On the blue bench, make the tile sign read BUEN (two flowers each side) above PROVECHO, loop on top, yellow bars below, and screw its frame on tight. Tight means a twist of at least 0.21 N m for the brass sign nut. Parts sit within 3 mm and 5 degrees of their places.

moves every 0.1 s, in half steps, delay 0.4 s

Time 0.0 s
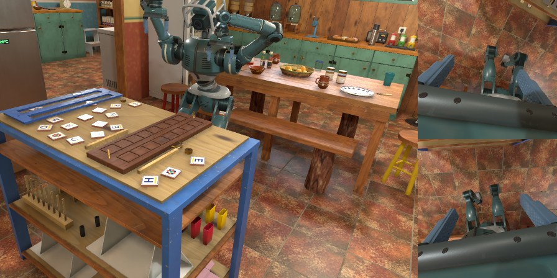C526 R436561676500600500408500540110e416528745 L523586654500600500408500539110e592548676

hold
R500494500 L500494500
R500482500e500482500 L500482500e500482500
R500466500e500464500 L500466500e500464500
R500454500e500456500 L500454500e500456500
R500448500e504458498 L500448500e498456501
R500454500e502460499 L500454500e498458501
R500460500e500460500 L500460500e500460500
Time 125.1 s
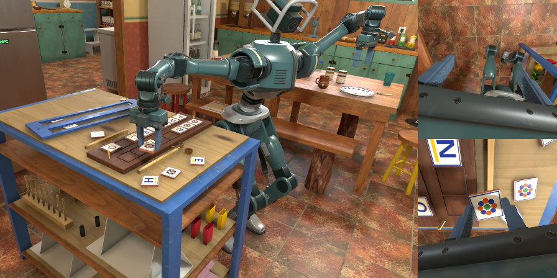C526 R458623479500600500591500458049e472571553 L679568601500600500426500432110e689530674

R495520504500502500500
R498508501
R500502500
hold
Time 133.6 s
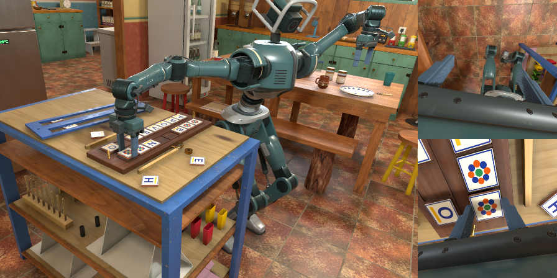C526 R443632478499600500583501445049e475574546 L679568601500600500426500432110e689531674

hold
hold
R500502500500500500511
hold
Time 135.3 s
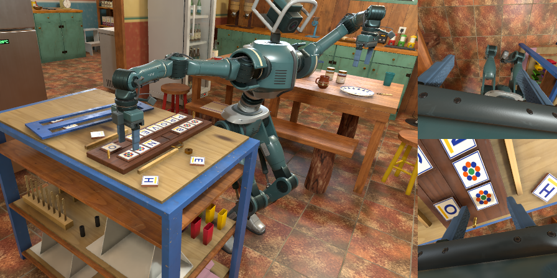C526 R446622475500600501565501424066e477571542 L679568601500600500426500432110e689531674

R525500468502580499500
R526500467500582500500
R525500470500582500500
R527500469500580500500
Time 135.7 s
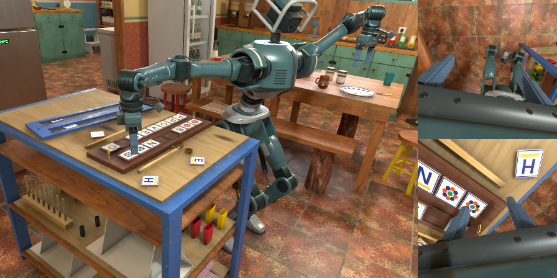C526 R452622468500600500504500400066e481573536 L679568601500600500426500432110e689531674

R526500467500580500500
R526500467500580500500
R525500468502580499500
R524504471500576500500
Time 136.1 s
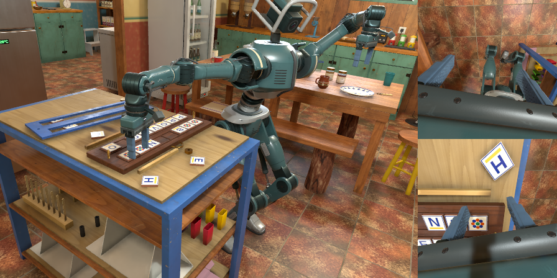C526 R457622461500600500452500412066e485574530 L679568601500600500426500432110e689531674

R525516473500568500500
R516528479500552500500
R511544486498534501500
R504544494498518501500
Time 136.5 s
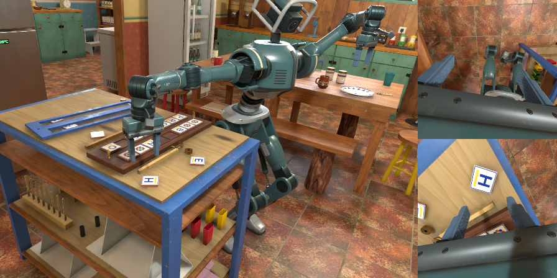C526 R463622454501600500410501456066e492577522 L679568601500600500426500432110e689531674

R500530500500506500500
R502514499
hold
R500500500
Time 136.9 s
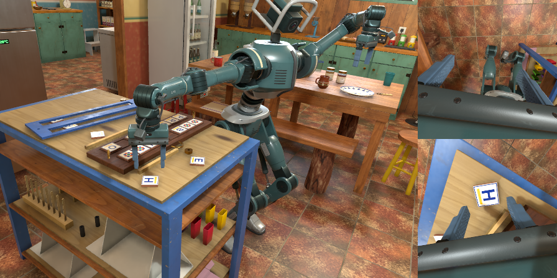C526 R466629450499600499401499489066e495579520 L679568601500600500426500432110e689531674

hold
hold
R500510500
R500520500501502502500
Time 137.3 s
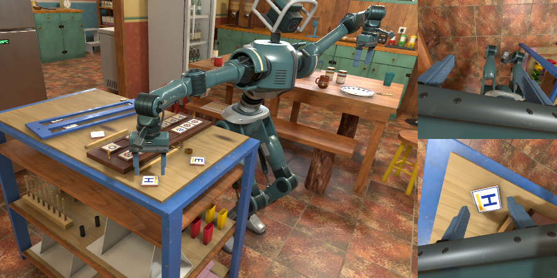C526 R466632450500600499400500490066e495580520 L679568601500600500426500432110e689531674

R500526500
R500526500
R501520502
R500512500500500500474
hold
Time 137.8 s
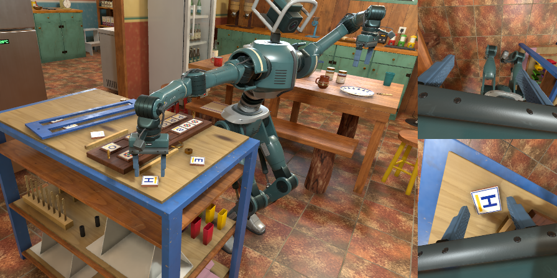C526 R466636450499600499400499491066e495581520 L679568601500600500426500432110e689531674

R502502499
hold
hold
hold
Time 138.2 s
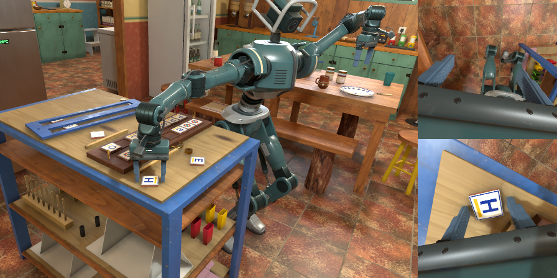C526 R466639450499600499400499491058e495581520 L679568601500600500426500432110e689531674

R500498500
R500490500
R498478501
R496454506500492500500
R493434512500482500500
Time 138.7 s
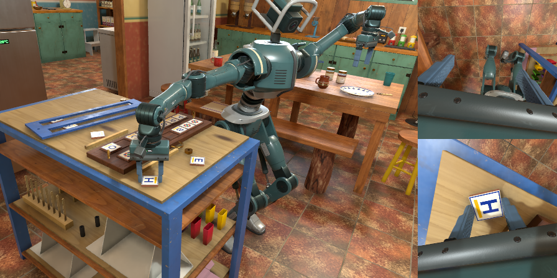C526 R466639450499600499400499491049e495581520 L679568601500600500426500432110e689531674

R484434526500464500500
R473446540500444500500
R466468550500430500500e450476553
R464490555500424500500
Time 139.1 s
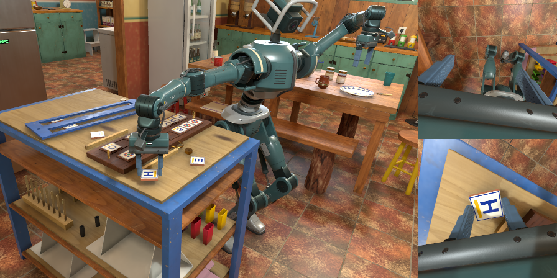C526 R465627452499600499402499481049e493578522 L679568601500600500426500432110e689531674

R463500558501422497500
R462500558502420499500
R463498556500420500500
R463498556500420500500e473496555
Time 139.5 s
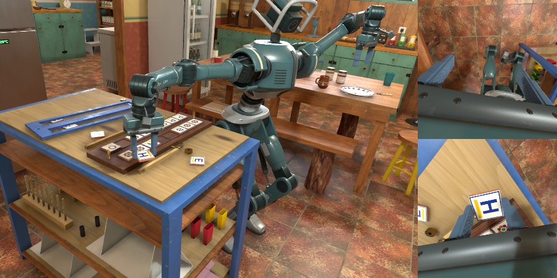C526 R459622462499600499421498439049e483573533 L679568601500600500426500432110e689530674

R463500558500420500500
R463500558500420500500
R462498558500420500500
R461498557500418500500
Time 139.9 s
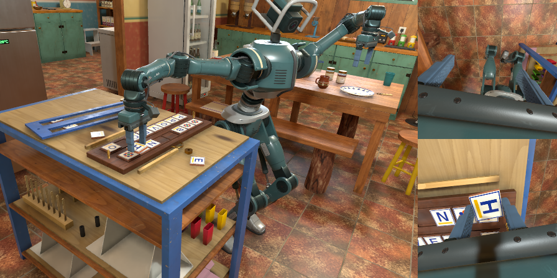C526 R450622475500600500470500405049e476570545 L679568601500600500426500432110e689530674

R463500556500418500500
R464500555500422500500e488506544
R465504552501428502500
R470510543501438502500
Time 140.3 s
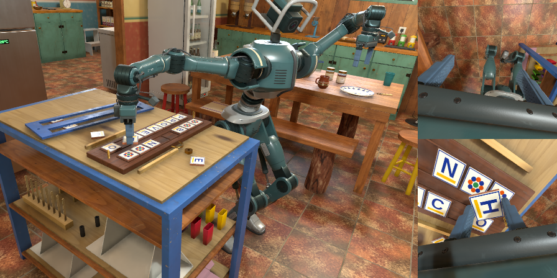C526 R442622488500600500531500405049e471568556 L679568601500600500426500432110e689530674

R479524530500456500500
R488534517500474500500
R495532509
R499520503500498500500
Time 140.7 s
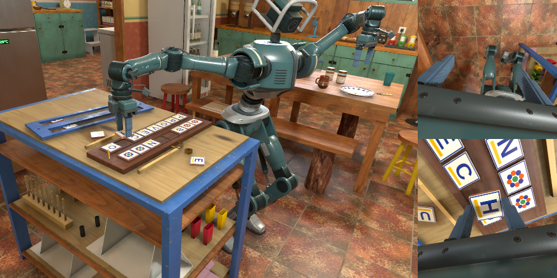C526 R435623499500600501576501435049e469569565 L679568601500600500426500432110e689530674

R500508500
hold
hold
R500506500500498500500
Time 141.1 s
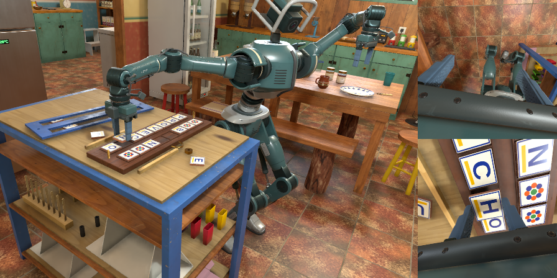C526 R433629502500600501583501444049e469571567 L679568601500600500426500432110e689530674

R502512499
R502512499
R500510500
R501510502
R500508500
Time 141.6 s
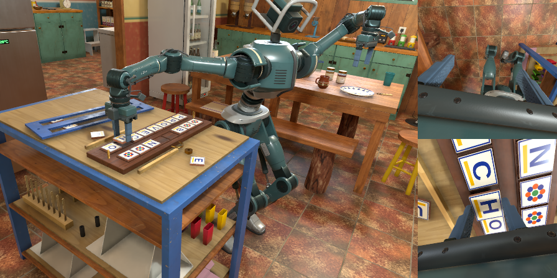C526 R433631501500600501584500445049e469572567 L679568601500600500426500432110e689530674

R500506500
R500504500
hold
hold
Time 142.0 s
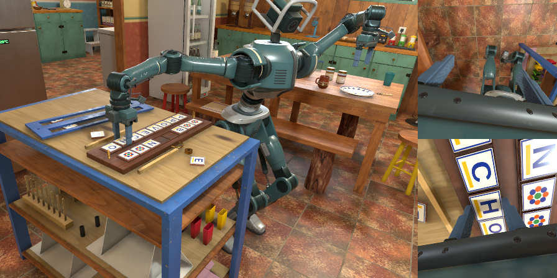C526 R433633501500600501584500445049e469573567 L679568601500600500426500432110e689530674

R500502500500500500511
hold
hold
hold
R500494500
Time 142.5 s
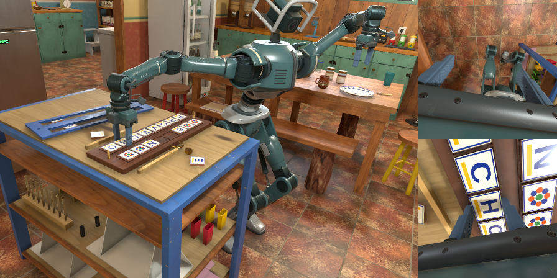C526 R433634501500600501584500445049e469573566 L679568601500600500426500432110e689530674

R500486500
R500470500e500494500
R500452500e502488504
R501450502e501484502
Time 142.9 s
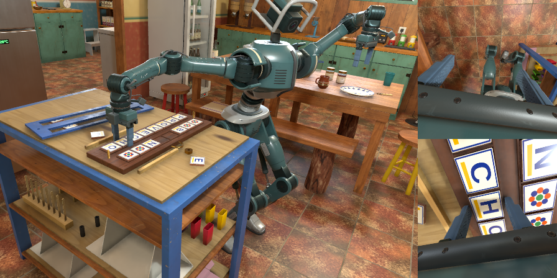C526 R433634501500600501584500445060e469573566 L679568601500600500426500432110e689530674

R501464502
R500482500
hold
hold
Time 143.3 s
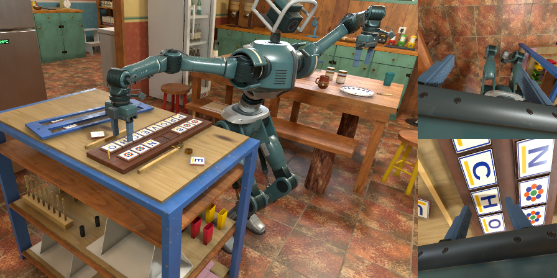C526 R433626501500600501584500445060e469570567 L679568601500600500426500432110e689530674

hold
B498499495
B495498482
B491496465
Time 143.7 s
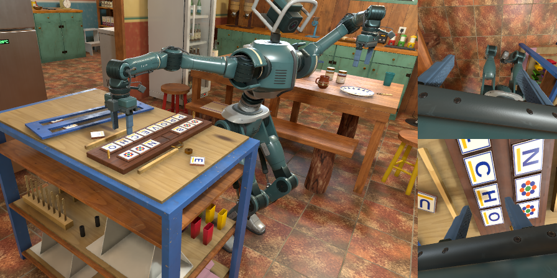C526 R433622502500600501584500445060e469569567 L679568601500600500426500432110e689530674

B488495450
B485494442
B485494441
B487494447
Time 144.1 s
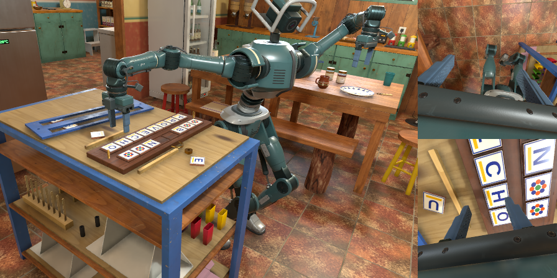C526 R425622510500600501581501441060e464569574 L676568597500600500423500437110e689530668

B490495459
B494497476
hold
hold
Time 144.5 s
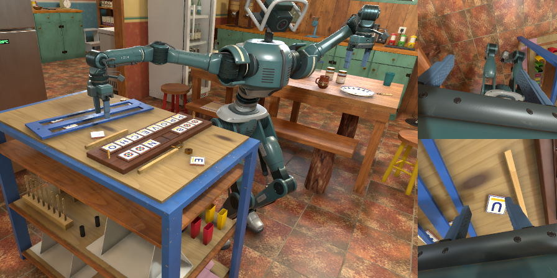C526 R401622542500600501569500428060e450569598 L663568584500600500413500451110e688530652

hold
hold
hold
R501500497500496500506
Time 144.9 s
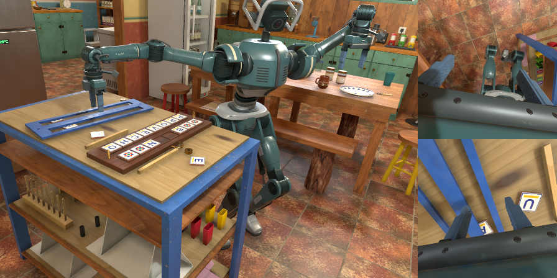C526 R396622550500600501566500425060e447569604 L660568581500600500411500455110e688530648

R501498493500490500500
R503498483500476500500
R507500472500462500500
R510500462498448501500
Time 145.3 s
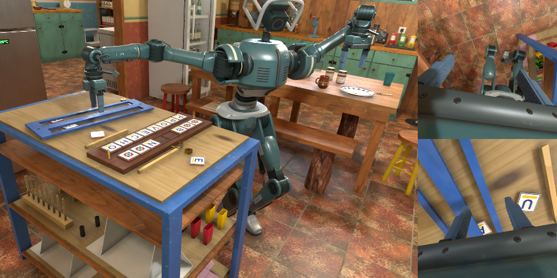C526 R396622550500600501568500426065e447569604 L660568581500600500411500455110e688530648

R512500456498436501500
R511500455500432500500
R512500452500432500500e500510462
R512500452498432501500
